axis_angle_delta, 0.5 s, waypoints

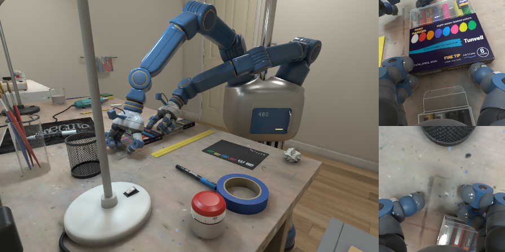R 510 -599 24, 38 -24 -90, -53 -84 0, 40, tips 0 -32 108, 15 30 109, -16 31 109. L 334 -515 33, 58 -55 -60, -76 -64 -14, 70, tips 0 47 116, 15 -45 118, -15 -46 117. Camera 1102 -403 304, -94 2 -33, 2 100 2

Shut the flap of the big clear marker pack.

right position: -0.6 0.6 0.0; rotation: 0.70 0.36 0.61 0.1; gripper: 4.0; thumb: 0.0 0.0 0.0; index: 0.0 0.0 0.0; middle: 0.0 0.0 0.0
left position: 0.0 0.0 0.0; gripper: 7.0; thumb: 0.0 0.0 0.0; index: 0.0 0.0 0.0; middle: 0.0 0.0 0.0
